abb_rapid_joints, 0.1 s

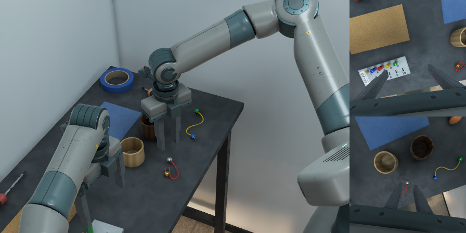R joints -49 141 44 103 118 -68 71, 596 -285 878, 0 0 -100, -42 -91 0, 36. L joints 99 13 -84 86 -81 98 -105, 613 -11 902, 0 0 -100, 0 -100 0, 128. Torso joints 521. Camera 21 600 1907, 39 -63 -66, -86 -51 -2
T_ROB_R: MoveAbsJ [-48.6,141.1,43.5,102.9,118.2,-68.3,70.5], vmax, fine, tool0;
T_ROB_R: g_MoveTo 36.2;
T_ROB_L: MoveAbsJ [99.4,12.7,-84.2,86.2,-81.4,98.4,-105.4], vmax, fine, tool0;
T_ROB_L: g_MoveTo 128.0;
Set_torso [521.1];

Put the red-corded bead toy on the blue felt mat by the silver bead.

T_ROB_R: MoveAbsJ [-52.4,141.3,41.6,104.3,114.8,-63.3,72.3], vmax, fine, tool0;
